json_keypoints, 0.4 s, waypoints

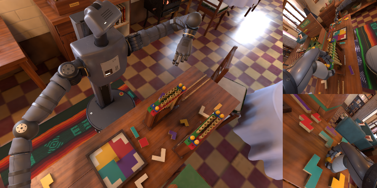R 577 -654 775, 0 0 -100, 100 6 0, 13, tips 15 32 124, 24 61 125, 6 59 125, -10 40 66, -21 39 59. L 380 280 1121, 2 -2 -100, -49 87 -2, 25, tips 15 -27 124, 24 -67 125, 6 -67 126, -10 -40 66, -22 -38 59. Base. Camera 685 -312 1730, -36 40 -84, 65 75 8
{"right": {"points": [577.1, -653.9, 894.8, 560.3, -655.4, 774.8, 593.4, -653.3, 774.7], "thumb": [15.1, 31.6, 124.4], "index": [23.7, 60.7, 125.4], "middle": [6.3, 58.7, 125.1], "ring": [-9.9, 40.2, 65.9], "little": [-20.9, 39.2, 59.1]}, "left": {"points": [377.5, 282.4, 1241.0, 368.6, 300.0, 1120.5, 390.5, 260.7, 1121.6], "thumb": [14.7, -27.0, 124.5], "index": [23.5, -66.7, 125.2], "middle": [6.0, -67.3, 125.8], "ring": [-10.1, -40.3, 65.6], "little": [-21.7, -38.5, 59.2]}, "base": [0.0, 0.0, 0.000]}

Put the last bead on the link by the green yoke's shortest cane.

{"right": {"points": [577.0, -652.6, 905.7, 566.8, -653.8, 785.7, 586.7, -652.4, 785.7], "thumb": [15.9, 42.3, 120.8], "index": [22.8, 55.2, 123.3], "middle": [6.4, 53.8, 122.8], "ring": [-9.8, 40.1, 60.7], "little": [-19.9, 39.2, 55.5]}, "left": {"points": [377.8, 282.1, 1241.1, 368.8, 299.7, 1120.6, 390.7, 260.4, 1121.6], "thumb": [14.7, -27.3, 124.5], "index": [23.5, -66.8, 125.7], "middle": [5.9, -67.6, 125.8], "ring": [-10.2, -40.8, 65.0], "little": [-21.3, -38.5, 59.1]}}
